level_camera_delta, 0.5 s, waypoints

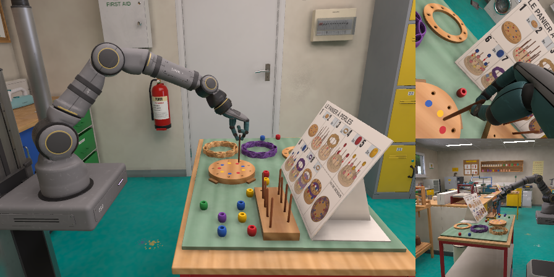R 101 331 936, 2 100 -1, 100 -3 -5, 0, tips 13 32 104, 13 47 105, 6 37 58. Base. Camera 495, -1 33 94, 100 3 0

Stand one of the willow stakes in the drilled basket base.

R467502591498500498500t500502499i500498499m500500500 B500500500
